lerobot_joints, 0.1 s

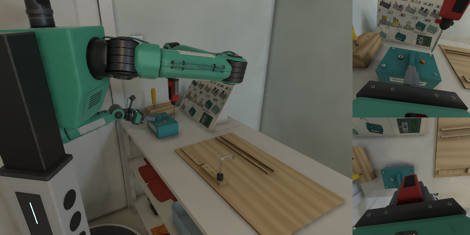R joints 68 62 -68 117 -98 97 -82, 501 -316 251, -1 0 -100, -71 -71 0, 42. L joints 11 2 -51 99 8 -36 2, 497 -194 89, 57 -73 -38, -79 -62 -1, 0. Torso joints 709. Base. Camera -644 -570 610, 90 19 -40, 20 -98 -3
{"right_j1.pos": 67.9, "right_j2.pos": 62.2, "right_j3.pos": -67.8, "right_j4.pos": 117.2, "right_j5.pos": -97.6, "right_j6.pos": 96.8, "right_j7.pos": -82.2, "right_grip.pos": 38, "left_j1.pos": 10.6, "left_j2.pos": 1.8, "left_j3.pos": -51.4, "left_j4.pos": 99.1, "left_j5.pos": 7.6, "left_j6.pos": -36.4, "left_j7.pos": 1.6, "left_grip.pos": 0, "t1.pos": 709.0, "forward.pos": 0.0, "left.pos": 0.0, "turn_left.pos": 0.0}

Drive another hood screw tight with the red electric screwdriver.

{"right_j1.pos": 67.9, "right_j2.pos": 62.1, "right_j3.pos": -67.8, "right_j4.pos": 117.2, "right_j5.pos": -97.6, "right_j6.pos": 96.8, "right_j7.pos": -82.3, "right_grip.pos": 29, "left_j1.pos": 10.7, "left_j2.pos": 1.8, "left_j3.pos": -51.5, "left_j4.pos": 98.2, "left_j5.pos": 7.7, "left_j6.pos": -37.3, "left_j7.pos": 1.6, "left_grip.pos": 0, "t1.pos": 708.4, "forward.pos": 0.0, "left.pos": 0.0, "turn_left.pos": 0.0}
